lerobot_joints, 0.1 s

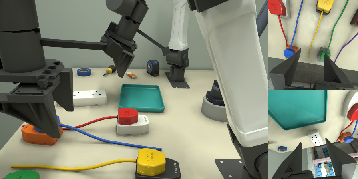R joints 49 2 105 56 109 49, 293 -69 112, 44 0 -90, 5 100 2, 75. L joints 8 25 73 83 87 6, 391 241 123, -3 -4 -100, 4 100 -5, 75. Camera 291 553 307, -5 -92 -38, -100 4 4
{"right_j1.pos": 49.2, "right_j2.pos": 2.0, "right_j3.pos": 104.9, "right_j4.pos": 55.7, "right_j5.pos": 109.5, "right_j6.pos": 49.2, "right_grip.pos": 100, "left_j1.pos": 8.0, "left_j2.pos": 25.4, "left_j3.pos": 73.2, "left_j4.pos": 82.6, "left_j5.pos": 87.3, "left_j6.pos": 5.8, "left_grip.pos": 100}

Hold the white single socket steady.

{"right_j1.pos": 57.5, "right_j2.pos": 6.3, "right_j3.pos": 103.1, "right_j4.pos": 55.7, "right_j5.pos": 114.9, "right_j6.pos": 57.1, "right_grip.pos": 100, "left_j1.pos": 10.5, "left_j2.pos": 25.9, "left_j3.pos": 72.4, "left_j4.pos": 82.9, "left_j5.pos": 87.1, "left_j6.pos": 8.3, "left_grip.pos": 100}
